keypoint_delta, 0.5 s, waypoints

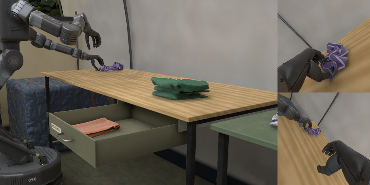R -316 72 2161, 8 98 15, 45 -17 88, 50, tips 15 14 124, 21 79 125, 4 80 125, -13 80 121, -28 82 109. L -318 247 2570, 43 86 28, -71 51 -47, 40, tips 15 -19 124, 21 -75 126, 4 -74 126, -12 -75 121, -28 -77 109. Base. Camera 1062, 0 18 98, 100 0 0

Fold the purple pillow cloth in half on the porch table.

R500500501503499503499501496t500500500i500500500m500499500r500500500l500500500 L500504500497502498503498502t499501499i500500500m500500500r500500500l500501500 B500500500
